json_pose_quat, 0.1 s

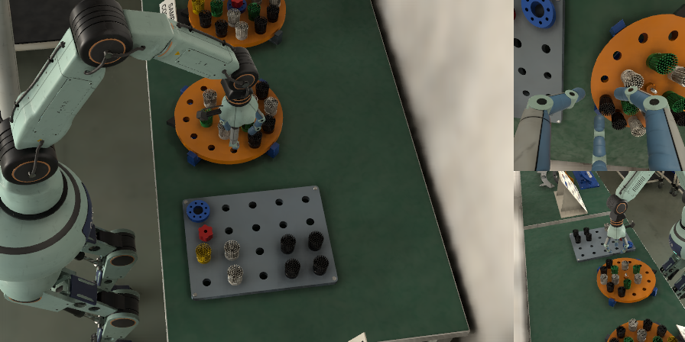R 445 95 136, 1 1 -100, 33 95 1, 50, tips 0 -33 146, 29 17 147, -29 16 147. Base. Camera 310 -954 1649, 9 52 -85, 99 -13 3
{"arm": {"position": [0.445, 0.095, 0.136], "rotation": [0.002, 0.165, 0.986, 0.006], "gripper": 0.050, "thumb": [0.000, -0.033, 0.146], "index": [0.029, 0.017, 0.147], "middle": [-0.029, 0.016, 0.147]}, "base": [0.000, 0.000, 0.000]}

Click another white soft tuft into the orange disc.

{"arm": {"position": [0.435, 0.043, 0.136], "rotation": [0.004, 0.183, 0.983, 0.002], "thumb": [0.000, -0.032, 0.146], "index": [0.029, 0.016, 0.147], "middle": [-0.028, 0.016, 0.147]}}
